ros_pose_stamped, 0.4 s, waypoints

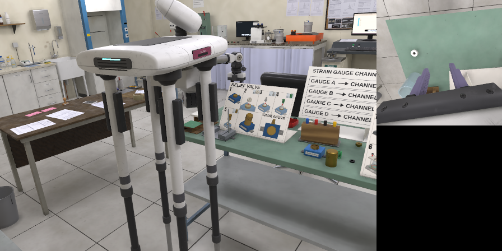R 844 45 171, -1 0 -100, 4 -100 0, 46. Base. Camera -995 -805 696, 77 53 -35, 54 -84 -7
pose: {position: {x: 0.8438, y: 0.0448, z: 0.1707}, orientation: {x: -1.000, y: -0.019, z: 0.003, w: 0.001}}
gripper: {position: 0.0463}
base: {forward: 0.0000, left: 0.0000, turn_left: 0.000}

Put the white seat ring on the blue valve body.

pose: {position: {x: 0.8633, y: 0.1389, z: 0.0716}, orientation: {x: -0.995, y: -0.103, z: 0.001, w: 0.005}}
